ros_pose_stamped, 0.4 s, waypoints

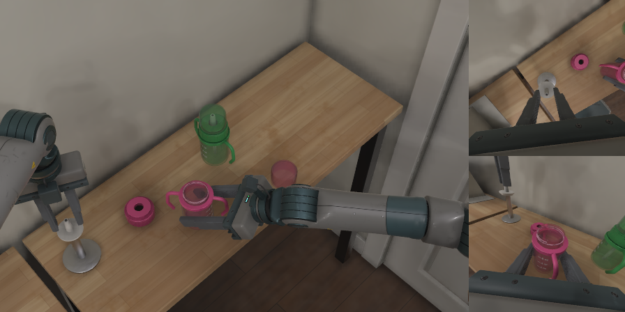R 638 309 40, 41 77 -49, 88 -47 0, 64. L 573 550 145, 0 0 -100, 20 -98 0, 36. Base. Camera -73 294 1141, 60 -6 -80, -12 -99 -2
right_pose: {position: {x: 0.6376, y: 0.3088, z: 0.0396}, orientation: {x: -0.738, y: -0.446, z: -0.435, w: 0.262}}
right_gripper: {position: 0.0639}
left_pose: {position: {x: 0.5732, y: 0.5500, z: 0.1446}, orientation: {x: 0.995, y: 0.098, z: 0.000, w: 0.001}}
left_gripper: {position: 0.0355}
base: {forward: 0.0000, left: 0.0000, turn_left: 0.000}

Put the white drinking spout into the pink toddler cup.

right_pose: {position: {x: 0.6376, y: 0.3085, z: 0.0383}, orientation: {x: -0.741, y: -0.443, z: -0.431, w: 0.261}}
right_gripper: {position: 0.0493}
left_pose: {position: {x: 0.5719, y: 0.5503, z: 0.1279}, orientation: {x: 0.995, y: 0.098, z: 0.000, w: 0.001}}
base: {forward: -0.0001, left: 0.0004, turn_left: -0.001}
